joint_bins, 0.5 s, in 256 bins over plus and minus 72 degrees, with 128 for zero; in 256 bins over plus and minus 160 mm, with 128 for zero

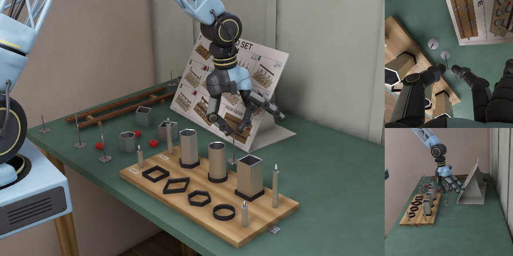R joints -20 33 -22 111 16 33 15, 697 22 110, 10 -4 -99, 90 -42 11, 12, tips 0 -19 176, 30 124 157, 0 16 178, -30 125 157. Torso joints 518. Base. Camera -111 -983 719, 50 75 -43, 82 -57 -5

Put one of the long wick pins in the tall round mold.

128 128 128 128 128 128 128 5 128 131 128 128 128 128 128 124 128 128 128 128 128 128 128 128
